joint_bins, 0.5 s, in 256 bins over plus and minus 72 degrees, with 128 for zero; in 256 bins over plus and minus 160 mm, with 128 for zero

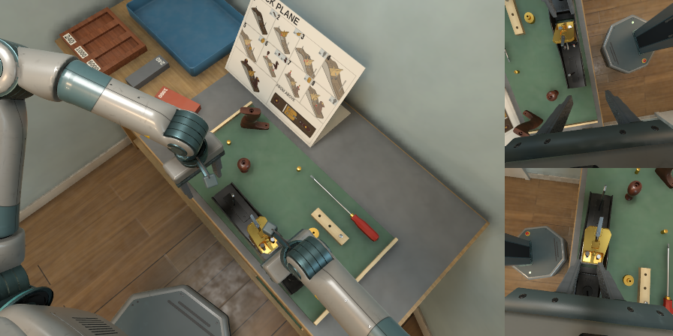R joints 115 51 -113 128 -78 60 -2, 491 -169 81, 7 31 -95, 96 -27 -1, 40. L joints 126 23 -112 110 -61 74 -30, 518 69 167, 0 0 -100, -96 27 0, 80. Torso joints 620. Base. Camera 324 -221 1012, 33 23 -92, 57 -82 0

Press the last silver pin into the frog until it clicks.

127 102 121 111 131 148 133 117 128 128 128 128 128 128 128 159 128 128 128 128
